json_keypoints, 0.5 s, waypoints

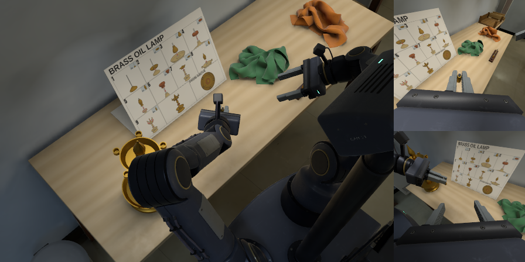R 312 -280 289, 65 50 -57, 61 -79 0, 71. L 404 -127 234, 49 -70 -53, -82 -58 1, 11. Base. Camera -48 428 1199, 39 -39 -84, -70 -71 0
{"right": {"points": [234.5, -339.8, 357.8, 284.9, -243.8, 289.2, 340.1, -315.8, 289.0]}, "left": {"points": [345.1, -43.6, 297.4, 391.0, -136.0, 234.3, 416.0, -118.4, 234.1]}, "base": [0.0, 0.0, 0.000]}

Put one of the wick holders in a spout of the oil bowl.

{"right": {"points": [234.3, -339.2, 358.1, 284.6, -243.3, 289.4, 339.8, -315.3, 289.2]}, "left": {"points": [318.9, 116.0, 362.0, 397.7, 50.1, 299.2, 408.9, 66.8, 299.0]}, "base": [0.0, 0.1, 0.000]}
